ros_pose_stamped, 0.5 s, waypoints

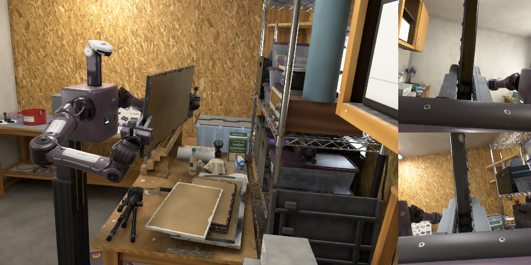R 466 -333 569, 4 91 42, 100 0 -9, 19. L 467 333 570, 3 -90 42, -100 1 9, 19. Base. Camera 901 -1476 861, -19 95 -27, 98 21 6
right_pose: {position: {x: 0.4656, y: -0.3331, z: 0.5687}, orientation: {x: -0.407, y: -0.353, z: -0.578, w: 0.613}}
right_gripper: {position: 0.0189}
left_pose: {position: {x: 0.4675, y: 0.3328, z: 0.5702}, orientation: {x: 0.404, y: -0.353, z: 0.578, w: 0.615}}
left_gripper: {position: 0.0188}
base: {forward: 0.0000, left: 0.0000, turn_left: 0.000}

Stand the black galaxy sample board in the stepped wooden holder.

right_pose: {position: {x: 0.4642, y: -0.3319, z: 0.5731}, orientation: {x: -0.407, y: -0.351, z: -0.580, w: 0.613}}
right_gripper: {position: 0.0000}
left_pose: {position: {x: 0.4659, y: 0.3345, z: 0.5738}, orientation: {x: 0.404, y: -0.355, z: 0.578, w: 0.614}}
left_gripper: {position: 0.0000}
base: {forward: -0.0176, left: 0.1226, turn_left: 0.017}
